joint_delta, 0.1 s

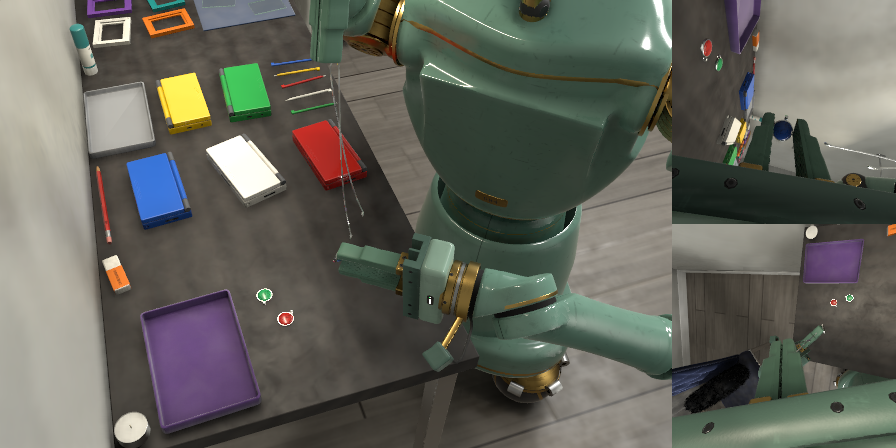R joints 161 17 -83 61 -123 137 29, 582 -102 1192, 41 12 -90, -42 -85 -31, 0. L joints 77 25 -53 106 -91 38 52, 574 -81 898, 12 -99 -4, 10 -3 99, 21. Torso joints 88. Camera 1016 137 1515, -59 -31 -75, -46 89 -1

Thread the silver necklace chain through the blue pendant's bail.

R500500500500500500500504 L500500500501500500501496
